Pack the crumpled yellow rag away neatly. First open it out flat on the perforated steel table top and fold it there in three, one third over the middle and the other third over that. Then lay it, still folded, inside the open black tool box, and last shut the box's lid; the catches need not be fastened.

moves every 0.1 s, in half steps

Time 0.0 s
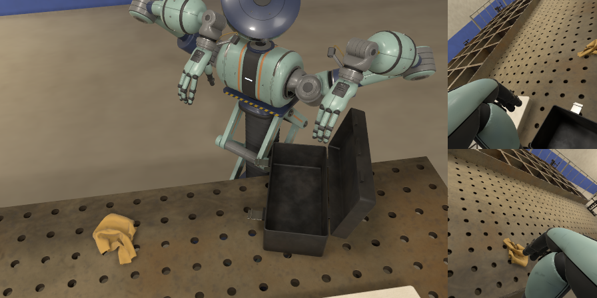C546 R472701513500600501439501421096t515488623i521606624m504606625r487607622e427662589 L564697466500600500561500579096t515512623i521394624m504394625r487393622e645686525

R501500504 L503500503
hold
Li501500500r500511501
Li502500500m501500500r500542494
Lm502500500r502564467
Li502500500r503553448
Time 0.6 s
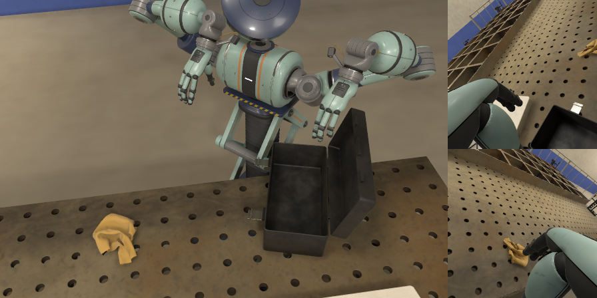C546 R472701513500600501439501421096t515488623i521606624m504606625r487607622e427662589 L564697466500600500561500579096t515512623i523395624m505394625r488435615e645686525

Lr503526454
Lr501503475
Lr500500491
Lr500499496
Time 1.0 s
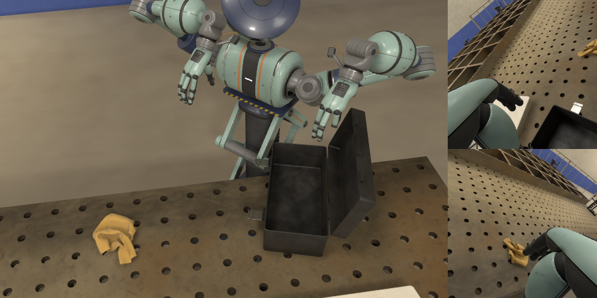C546 R472701513500600501439501421096t515488623i521606624m504606625r487607622e427662589 L564697466500600500561500579096t515512623i524395624m506394625r490460568e645686525

Lr500500498
Ri501500500r500489501
Ri502500500m501500500r500458494
Rm502500500r502436467
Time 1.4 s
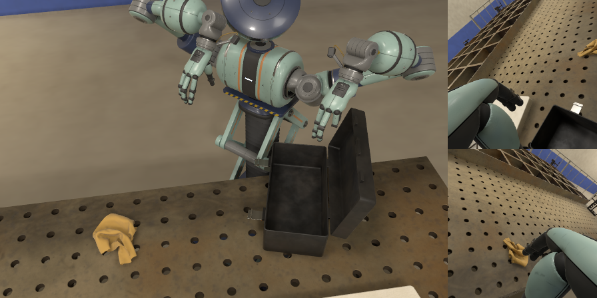C546 R472701513500600501439501421096t515488623i522605624m504606625r487592623e427662589 L564697466500600500561500579096t515512623i524395624m506394625r490460566e645686525

Rm502500500r503447447
Ri501500500r502475456
Rr501496477
Rr500499493
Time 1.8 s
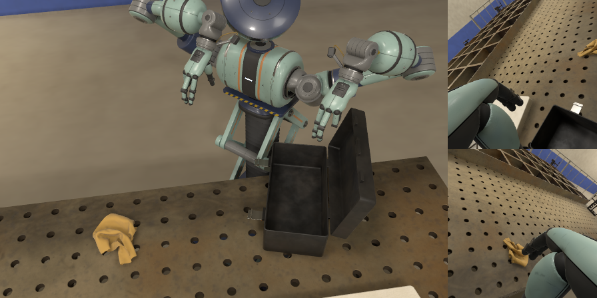C546 R472701513500600501439501421096t515488623i524605624m506606625r490540571e427662589 L564697466500600500561500579096t515512623i524395624m506394625r490460566e645686525

Rr500500495
R503494501 L503496503
R503482501e493496488 L503484503e487470483
R503468503e493478488 L503470503e487454483
